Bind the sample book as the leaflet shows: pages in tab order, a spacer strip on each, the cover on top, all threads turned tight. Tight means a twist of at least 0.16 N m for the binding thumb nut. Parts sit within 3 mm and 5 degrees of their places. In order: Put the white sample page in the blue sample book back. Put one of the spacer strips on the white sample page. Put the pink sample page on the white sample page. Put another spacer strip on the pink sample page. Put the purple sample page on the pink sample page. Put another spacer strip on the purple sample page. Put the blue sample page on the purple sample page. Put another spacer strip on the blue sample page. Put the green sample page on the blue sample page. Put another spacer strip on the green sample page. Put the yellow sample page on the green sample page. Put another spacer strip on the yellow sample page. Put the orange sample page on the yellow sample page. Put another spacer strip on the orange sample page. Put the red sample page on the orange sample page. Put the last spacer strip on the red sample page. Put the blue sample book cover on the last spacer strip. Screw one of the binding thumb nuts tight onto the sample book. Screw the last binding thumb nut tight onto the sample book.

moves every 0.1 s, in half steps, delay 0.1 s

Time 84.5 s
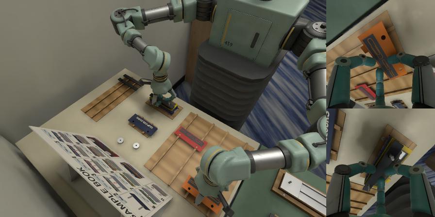C551 R500667397506600503562494578020t500480633i513510631m485510631e457597452 L536663297504600505439506421026t500525633i515489632m485489632e604593306

Rt500497499i506502501m495502501 L469454610497500501500e473494509
R502494501i506502501m495502501 L463476625497500503500e458500513
R502476501499500504500t500498500i506502501m495501501 L462490633497500503500e450512519
R500454504497500507500i505501501m498500500 L463496636497500503500e444514523
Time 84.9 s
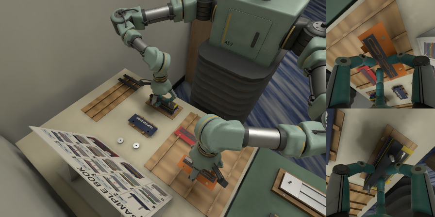C551 R500668397506600503562494578027t500477632i517511632m482511632e457597452 L532655313503600503439504421026t500525633i515489632m485489632e600592307

R490438513i501500500 L463496636497500503500
R474438528498500506500 L463498636497500503500
R447454552t500501500i499500500 L461498635497500503500
R423470570502500501500 L461498635
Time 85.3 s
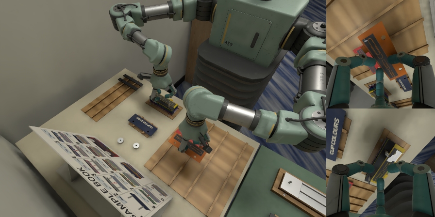C551 R498659399502600502562497578031t500476633i521512632m480511632e456592454 L524655336501600501439501421026t500525633i515489632m485489632e590594312

R406488585 L461498635497500503500
R400496589505500498500 L461498635
R401500592506500496500 L463498636497500503500
R401500592506500496500 L464496634499502504500
